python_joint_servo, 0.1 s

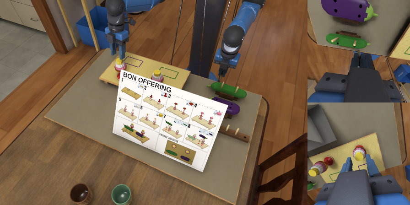R joints 8 1 111 0 -102 2, 467 -268 921, 18 -3 -98, -16 -99 0, 43. L joints -3 -14 114 1 -107 4, 321 199 858, -12 -1 -99, 0 -100 1, 7. Torso joints 755. Base. Camera 1095 247 1595, -53 -29 -80, -44 90 -3
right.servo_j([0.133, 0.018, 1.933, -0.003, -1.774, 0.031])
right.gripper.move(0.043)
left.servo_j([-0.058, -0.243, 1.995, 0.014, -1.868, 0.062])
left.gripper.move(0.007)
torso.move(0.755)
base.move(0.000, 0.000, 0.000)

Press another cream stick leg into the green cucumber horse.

right.servo_j([0.134, 0.016, 1.936, -0.003, -1.774, 0.030])
left.servo_j([-0.006, -0.229, 1.964, -0.004, -1.863, 0.005])
left.gripper.move(0.000)
